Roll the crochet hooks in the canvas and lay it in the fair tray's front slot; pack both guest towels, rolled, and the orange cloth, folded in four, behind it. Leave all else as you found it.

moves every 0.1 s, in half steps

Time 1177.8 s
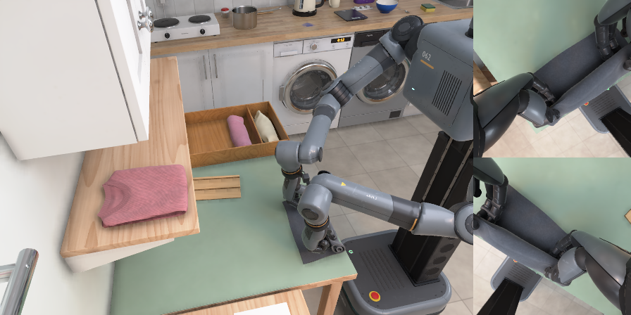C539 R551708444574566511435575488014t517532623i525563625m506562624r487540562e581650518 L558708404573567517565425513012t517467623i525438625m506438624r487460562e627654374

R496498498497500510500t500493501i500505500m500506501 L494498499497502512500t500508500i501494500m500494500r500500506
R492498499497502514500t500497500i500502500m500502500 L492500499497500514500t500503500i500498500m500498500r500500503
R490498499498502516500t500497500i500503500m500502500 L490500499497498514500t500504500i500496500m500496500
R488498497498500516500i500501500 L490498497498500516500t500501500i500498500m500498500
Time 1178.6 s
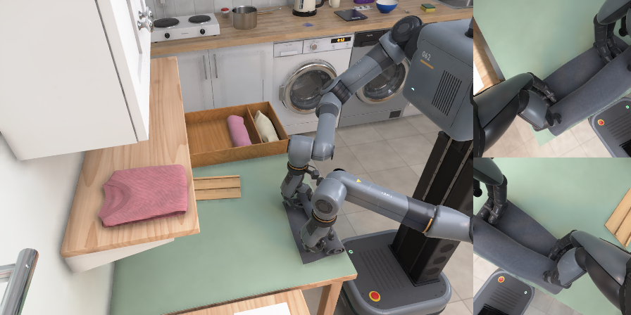C539 R547707443555583507418555485027t517525624i525568625m506569625r487540567e583652524 L554708403553584513582445516026t517475623i525432625m506431624r487460566e634655371

R508482501493500531500t500497500i500503500m500503500 L508482501495500531500t500503500i500497500m500498500
R512478503495500533500t500498500i500502500m500501500 L510478501495500531500t500502500
R510478503495500533500t500497500i500503500m500502500 L510476501493498531500t500503500i500497500m500497500
R510480501493500531500t500498500 L510480503493498533500t500502500m500498500
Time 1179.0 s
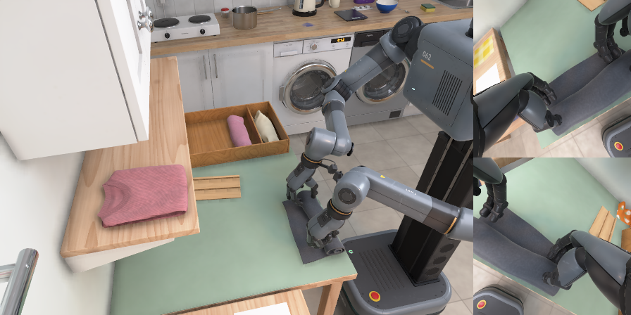C539 R548703443532595503407532483032t517522624i526571625m506571625r487540567e586654532 L556703403531595509593467518032t517477623i526429625m506429624r487460566e645656367

R512486503493500531500t500497500i500503500m500503500 L512486503493500533500t500503500i500497500m500497500
R514492503493500533500t500498500i500501500m500502500 L514494503493500533500t500502500i500498500
R516498502494498535500t500496500i500503500m500504500e515506527 L516498502493500533500t500504500i500497500m500497500
R517500504494500535500t500498500i500501500m500502500e515504525 L518500502493500533500t500502500i500499500
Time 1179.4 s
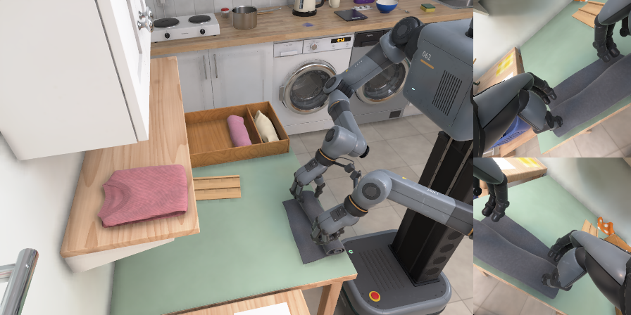C539 R550702444507600497402506482038t517519624i526574625m506574625r487540567e589656538 L558702404506600504598493519038t517481623i526426625m506426625r487460566e659656366

R519502504494500535500t500496500i500504500m500504500 L519502504494500535500t500504500i500496500m500496500
R521504504494500535500t500499500i500502500m500501500 L521504504494500535500t500502500i500498500m500499500
R525506505494500535500t500495500i500505500m500504500 L523506504494500535500t500505500i500495500m500496500
R524506503493500533500t500498500i500501500m500501500 L524506503494500535500t500502500i500499500m500499500
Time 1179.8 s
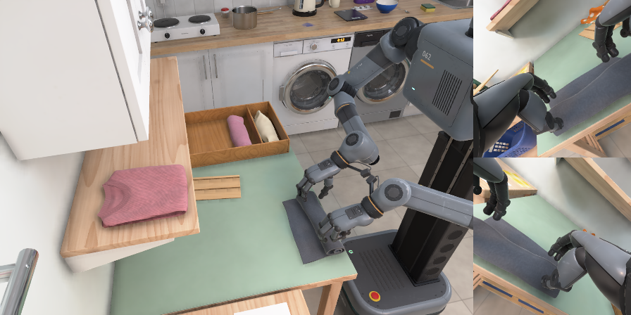C539 R554703444481598492404480482045t516516624i526578625m506578625r487540567e594658543 L562702405480598500596520518046t517484623i526422625m506422625r487460566e674657369

R523506504495500531500t500495500i500504500m500505500 L524506503493498533500t500504500i500496500m500495500
R521508504495500529500t500499500i500501500m500501500 L520508502495498529500t500501500i500499500m500498500e560506540
R519508504496500523500t500496500i500504500m500504500 L516510502496500523500t500504500i500496500m500496500
R514508503496500519500t500499500i500502500m500501500 L514510503496500519500t500502500i500498500m500499500
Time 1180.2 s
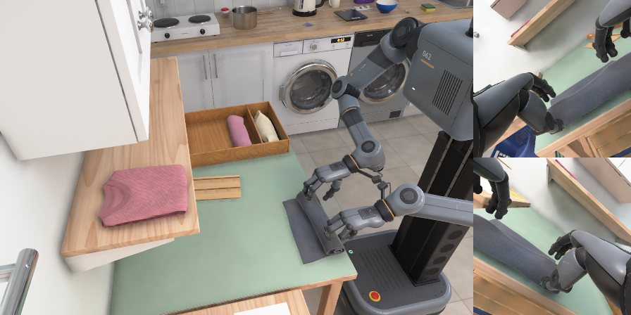C539 R558704445462592489410461483052t516513624i527581625m506581625r487540567e598660544 L565703405461592496590539517052t517487623i527419625m506419625r487460566e688658377

R510506503497500514500t500497500i500503500m500503500e500502502 L512508501497500514500t500503500i500497500m500498500
R508504501499500510500 L508506501497500510500
R504502502 L504504500
L502502500
